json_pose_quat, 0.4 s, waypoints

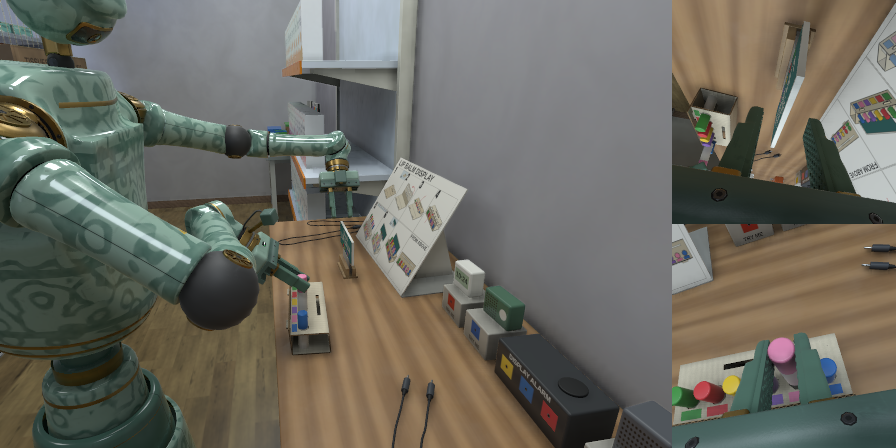R 443 -59 130, 79 -6 -61, -9 -100 0, 19. L 592 295 149, -2 -57 -82, 100 -3 0, 36. Base. Camera 383 -779 506, 17 93 -33, 98 -18 -1
{"right": {"position": [0.443, -0.059, 0.130], "rotation": [0.017, 0.897, -0.039, 0.440], "gripper": 0.019}, "left": {"position": [0.592, 0.295, 0.149], "rotation": [0.208, 0.683, 0.666, -0.216], "gripper": 0.036}, "base": [0.000, 0.000, 0.000]}

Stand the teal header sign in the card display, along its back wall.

{"right": {"position": [0.442, -0.061, 0.122], "gripper": 0.015}, "left": {"position": [0.592, 0.295, 0.131], "rotation": [0.209, 0.680, 0.669, -0.216]}}
